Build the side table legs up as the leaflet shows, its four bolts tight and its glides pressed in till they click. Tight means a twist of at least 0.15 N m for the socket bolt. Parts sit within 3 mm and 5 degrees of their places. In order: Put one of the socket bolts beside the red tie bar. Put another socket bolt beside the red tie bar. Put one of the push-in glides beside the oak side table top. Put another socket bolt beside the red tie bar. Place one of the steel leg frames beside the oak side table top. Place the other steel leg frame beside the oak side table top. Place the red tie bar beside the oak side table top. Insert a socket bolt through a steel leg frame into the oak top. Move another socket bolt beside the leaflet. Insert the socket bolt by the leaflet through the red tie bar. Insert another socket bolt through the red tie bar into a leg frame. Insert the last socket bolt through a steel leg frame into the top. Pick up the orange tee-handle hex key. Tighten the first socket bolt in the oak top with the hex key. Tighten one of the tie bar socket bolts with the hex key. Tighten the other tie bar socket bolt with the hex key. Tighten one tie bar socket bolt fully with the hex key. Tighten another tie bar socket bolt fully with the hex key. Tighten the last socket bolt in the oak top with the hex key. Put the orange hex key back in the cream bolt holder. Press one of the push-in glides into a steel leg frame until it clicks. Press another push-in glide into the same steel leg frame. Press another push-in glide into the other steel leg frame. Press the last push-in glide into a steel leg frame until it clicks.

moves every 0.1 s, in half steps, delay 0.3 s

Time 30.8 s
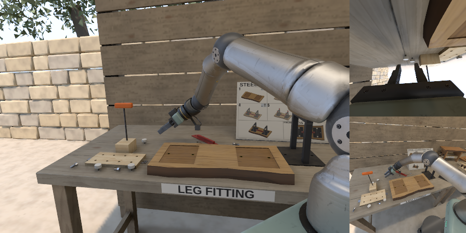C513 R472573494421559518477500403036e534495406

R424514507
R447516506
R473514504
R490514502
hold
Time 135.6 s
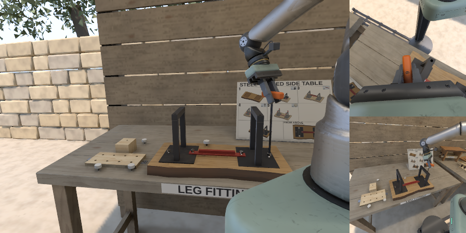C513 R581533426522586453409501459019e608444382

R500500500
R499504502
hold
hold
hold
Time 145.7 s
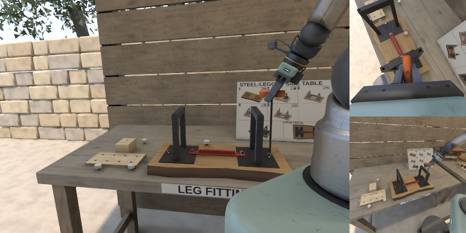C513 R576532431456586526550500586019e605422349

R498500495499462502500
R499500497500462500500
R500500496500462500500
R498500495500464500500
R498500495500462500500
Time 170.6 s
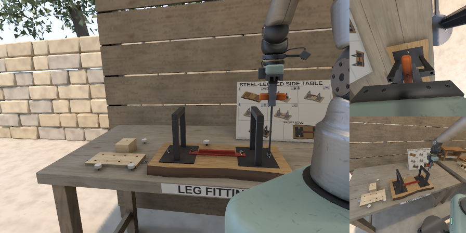C513 R579536429501600500451500413019e571419360

R502500501503600499500
R502500501503594499500
R501500503501558498500
R499500502501520498500
R500500500
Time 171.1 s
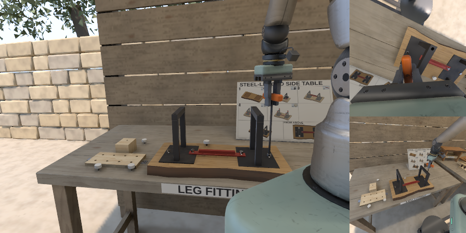C513 R579536429500600500400500490019e568419361

hold
hold
R502494501
R502488501500492500500
R500490500500454500500
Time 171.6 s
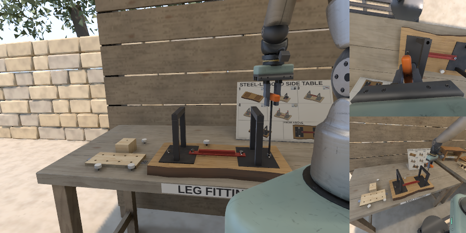C513 R579536429501600500400501499019e567419361

R500496500500414500500
R500498500500398500500
R500498500500396500500
R501498498500396500500
R501500498499396502500
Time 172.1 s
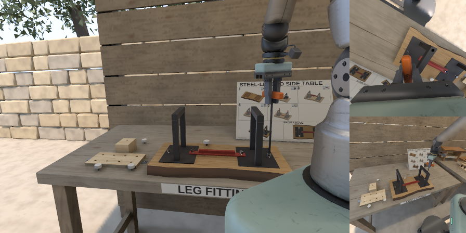C513 R579534429501600500415501447019e569419359

R500500500497394501500e523500499
R500498500498394499500
R500498500500396500500
R500500500500394500500
R500500500500394500500
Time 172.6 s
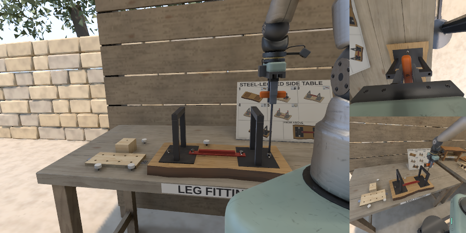C513 R579534429501600500500500400019e574419359

R500500500499396502500
R500498500498396499500
R500498500500394500500
R500498500500394500500
R502500501500394500500e523502499
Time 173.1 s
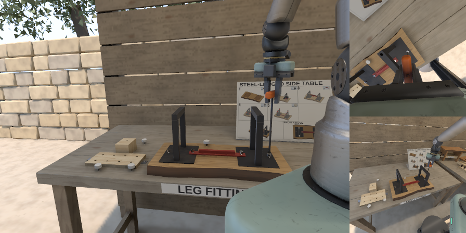C513 R579534429501600500585499447019e578419358

R499500502498394499500
R500498500498394499500
R500498500500394500500
R500500500500396500500
R500500500500396500500
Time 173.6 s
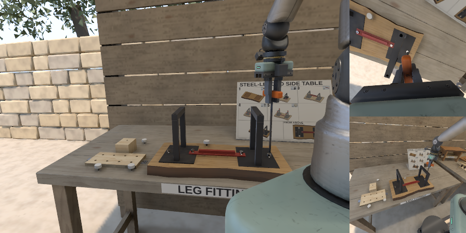C513 R579533429501600500589499546019e583419358

R500498500500394500500e530506500
R500498500500394500500
R500500500500396500500
R497500501498396499500
R500500500498402499500
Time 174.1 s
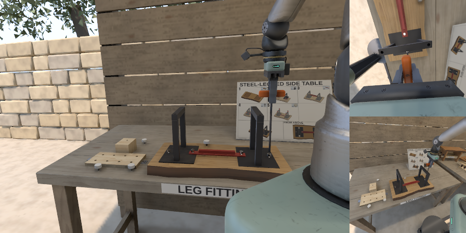C513 R580533430501600500508500600019e590420357

R500502500500438500500
R500504500
R500504500
hold
hold
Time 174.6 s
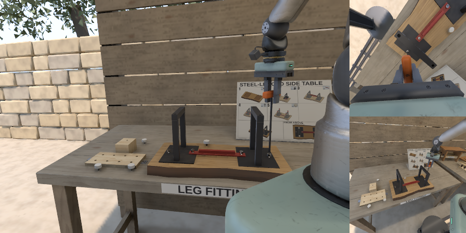C513 R579534430501600500443500582019e594422358

hold
R498500499
R496500498
R497504496
R498508499
R500508500
R500504500499498502500
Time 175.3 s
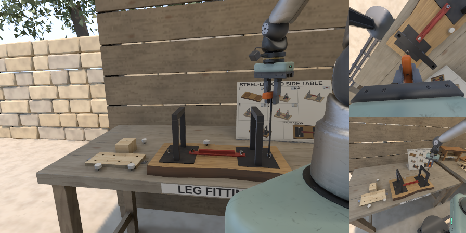C513 R579534429501600500444500583019e594422358

R500502500499522502500
R498502499499568502500
R498500499500598500500
R498500499500604500500
R500500500499606502500e481498501
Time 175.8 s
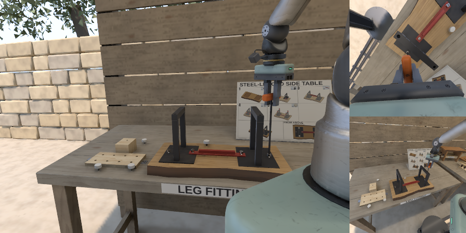C513 R579536429500600500456500590019e593422359

R500500500499606502500
R500500500499606502500
R498500499500606500500
R499500497500604500500
R501500498499604502500
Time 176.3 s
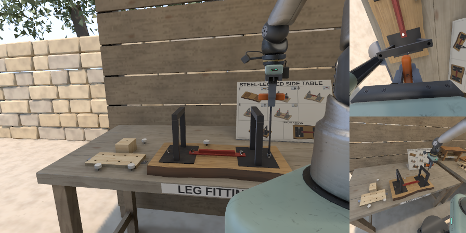C513 R579536429500600501554499584019e585420359

R501500498499606502500
R498500499497606501500
R498500499497606501500
R499500497499606502500e489500503
R499500497499606502500
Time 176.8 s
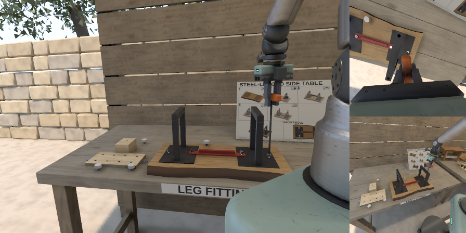C513 R579536429501600501600499499019e579419359

R499500497499606502500
R498500499497606501500
R498500499497606501500
R500500500499606502500
R500502500499606502500
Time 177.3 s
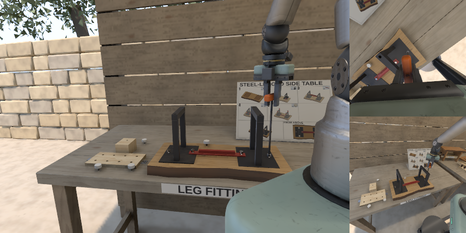C513 R579536429501600501550500414019e575419359

R498502499500604500500
R498502499500606500500e490500502
R498500499499606502500
R500500500499606502500
R498500499497606501500
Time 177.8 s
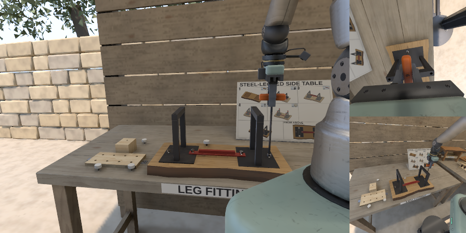C513 R579536429501600501453501412019e570419360

R498500499499606502500
R500500500499580502500
R498500499497538501500
hold
hold
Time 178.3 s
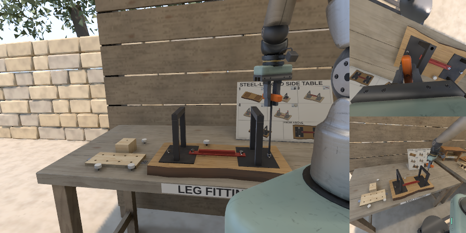C513 R579536429501600501400501492019e566419361

hold
R500492500
R500486500499492502500
R500490500499454502500
R500496500500414500500
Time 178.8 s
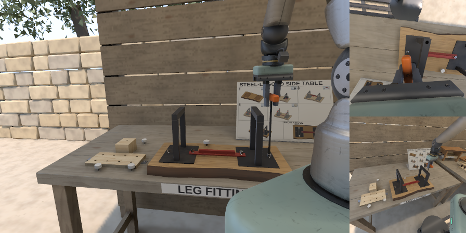C513 R579536429501600500400501501019e565419360

R500498500500398500500
R498498499500396500500
R498498499500396500500
R499498497500396500500e521498495
R501498498500394500500
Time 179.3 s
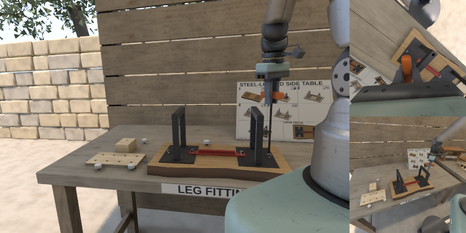C513 R578534429500600500426500433019e568419359

R503500499500394500500
R500500500500396500500
R501498498498394499500
R501498498498394499500
R500500500499394502500
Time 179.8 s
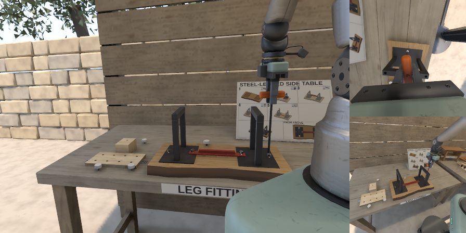C513 R578534429500600500518500402019e573418358

R502500501499394502500
R502500501500396500500e522502498
R500498500500396500500
R503498499500394500500
R502500501500394500500
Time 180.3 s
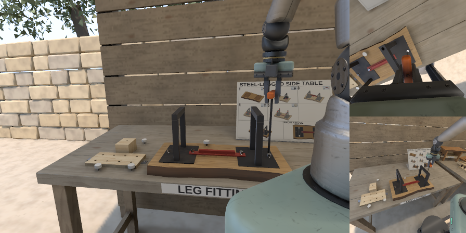C513 R579534429500600500593500464019e578419358

R500500500500394500500
R499498502500394500500
R500498500500396500500
R502500501500396500500
R500500500500394500500e527504501
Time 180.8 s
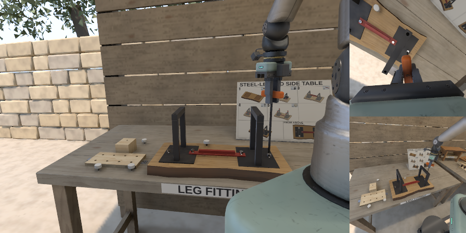C513 R579533429500600500579500561019e582419358

R499498502500394500500
R499498502500394500500
R499498502500394500500
R500500500500402500500
R500504500500440500500
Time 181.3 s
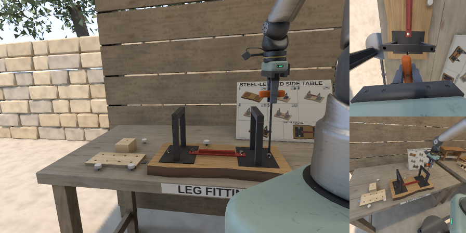C513 R579533429500600500489500599019e588420358

R500506500
hold
hold
R500500500500500500500
hold
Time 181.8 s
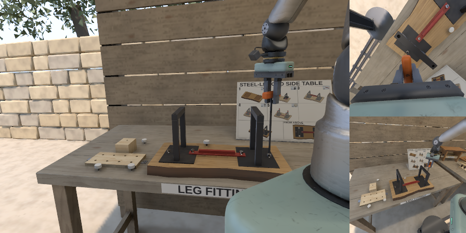C513 R579534429500600500445500584019e592421358

hold
R500502500
R502504501
R502506501
R499508502
R500508500
R500504500500506500500
R501500498500546500500
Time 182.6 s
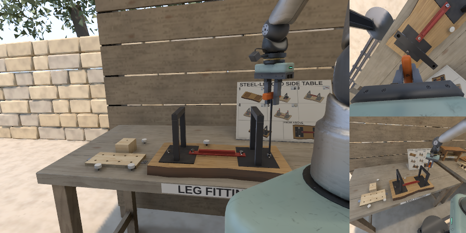C513 R579535430500600500445500584019e592422359

R501500498500586500500
R499500497500602500500
R498500499498606499500
R500500500498606499500e483500502
R501500498500606500500
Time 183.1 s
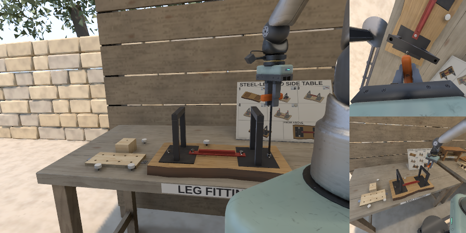C513 R579536429500600501487499599019e588420359

R501500498500606500500
R498500499498606499500
R500500500498606499500
R501500498500606500500
R499500497500604500500
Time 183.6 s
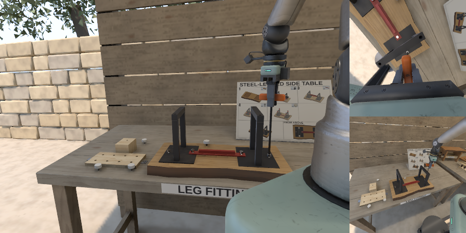C513 R579536429501600500578499563019e582420359

R499500497500604500500
R498500499500606500500
R500500500499606502500
R500500500499606502500
R498500499500606500500
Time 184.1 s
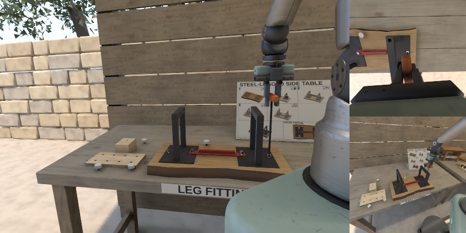C513 R579536429501600501594499467019e576419359

R498500499498606499500e489500503
R500500500500606500500
R500500500500606500500
R498500499500606500500
R500500500500606500500
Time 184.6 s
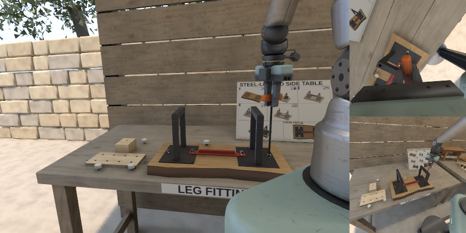C513 R579536429501600500520500402019e572419360

R500502500500606500500
R500502500500606500500
R500502500500606500500
R500502500500606500500
R500502500498598499500e489502503
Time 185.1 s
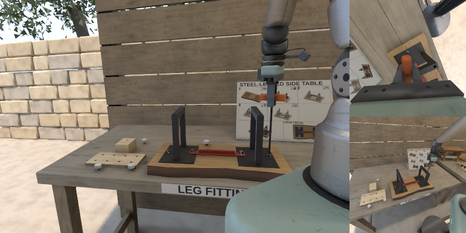C513 R579536429501600500427500432019e567419361

R500502500498560499500
R500502500500520500500
hold
hold
R500494500
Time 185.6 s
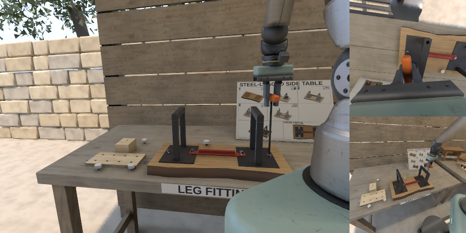C513 R579536429500600500400500504019e564420361

R498488499500492500500
R498488499500454500500
R500494500500414500500
R500498500499398502500
R501498498499396502500
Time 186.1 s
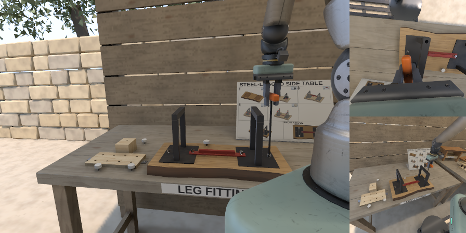C513 R579535429501600500400501497019e565419360

R501498498500396500500
R501498498500394500500
R500500500500394500500
R500500500500396500500
R500498500500394500500
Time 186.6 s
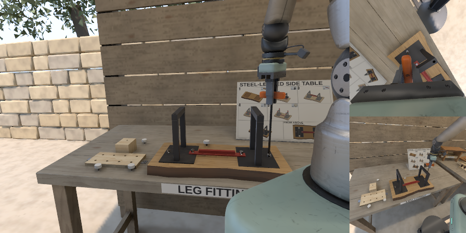C513 R579534429500600500447500415019e569419359

R500498500500394500500
R501500498498394499500
R501500498498394499500e521500500
R500498500500396500500
R502498501499396502500
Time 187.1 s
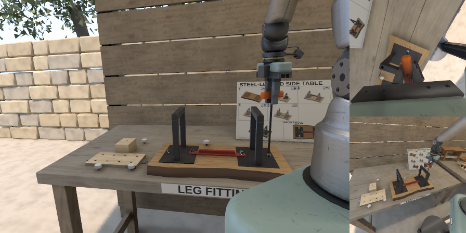C513 R579534429500600500545500411019e573419358

R500500500498394499500
R502500501500394500500
R500498500500394500500
R502498501500394500500
R499500502500396500500
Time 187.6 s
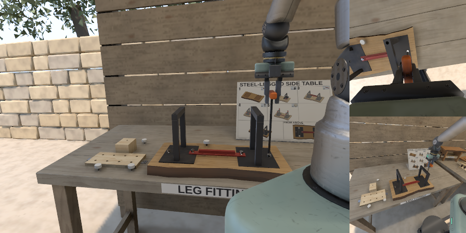C513 R579534429501600500600499492019e578419358

R499500502500396500500e523504499
R500498500500394500500
R502498501500394500500
R500500500500394500500
R500500500498394499500
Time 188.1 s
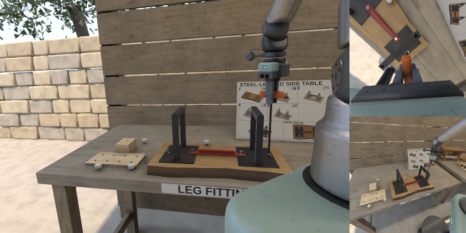C513 R579534429500600500559500580019e583419358

R500498500498396499500
R499500502500404500500
R500502500502440501500
R500506500500480500500
hold
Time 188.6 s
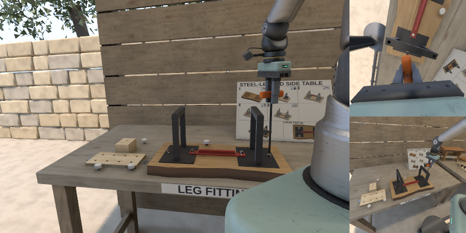C513 R579533429501600500464501593019e588420358

R500502500500500500500
hold
hold
hold
hold
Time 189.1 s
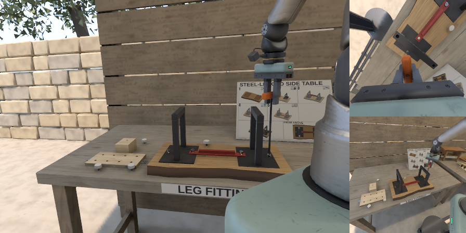C513 R579534429501600500448500585019e589421358

R500502500
R499506502
R500510500
hold
R498502499500506500500
R500500500500544500500
R500500500499586502500
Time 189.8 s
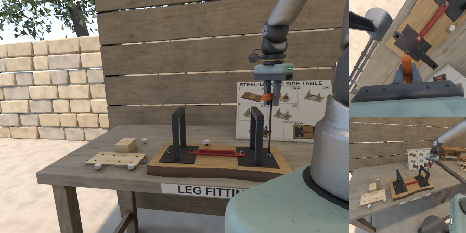C513 R579536429501600500448500585019e589421359

R500500500500604500500
R498500499500606500500e483496502
R500500500500606500500
R501500498499606502500
R501500498499606502500
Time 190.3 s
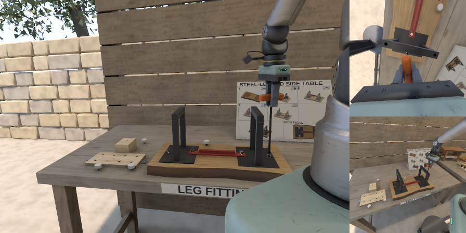C513 R579536429501600500510500600019e585420359

R499500497500604500500
R498500499500606500500
R500500500500606500500
R500502500499606502500
R500502500499606502500
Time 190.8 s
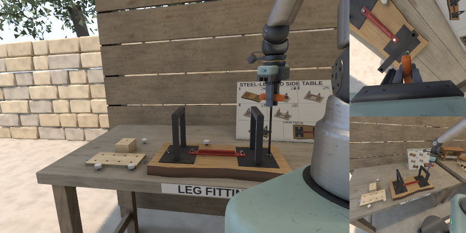C513 R579536429501600501590499543019e579419359

R498500499500606500500
R498500499500606500500
R498500499499606502500
R498500499499606502500e490500502
R498500499499606502500
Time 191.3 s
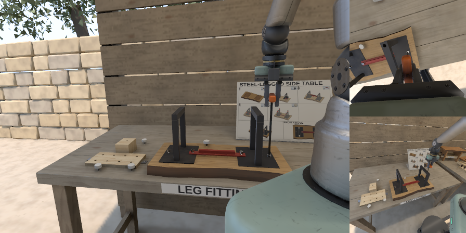C513 R579536429501600500584500445019e573419360

R498500499499606502500
R498500499499606502500
R498500499499606502500
R498500499499606502500
R498500499499606502500
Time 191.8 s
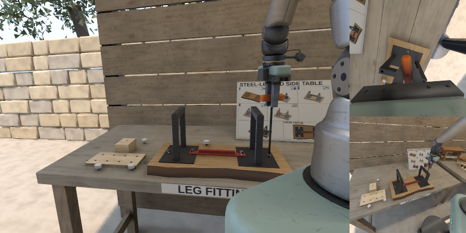C513 R579537429501600500497500400019e569419361

R498500499500606500500
R500500500500606500500
R500500500499606502500e488504505
R500500500499600502500
R500500500500562500500
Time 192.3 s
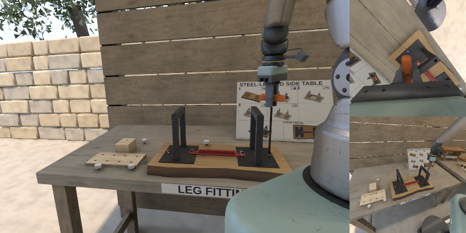C513 R579537429501600500413501451019e564420361

R498500499498524499500
hold
hold
R500500500499492502500
R500498500499480502500
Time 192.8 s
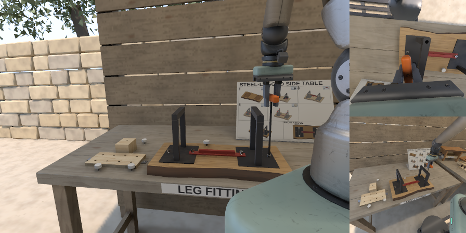C513 R579537429501600500400501504020e562420362

R498494499500484500500
R498492499500494500500
R500494500
hold
hold
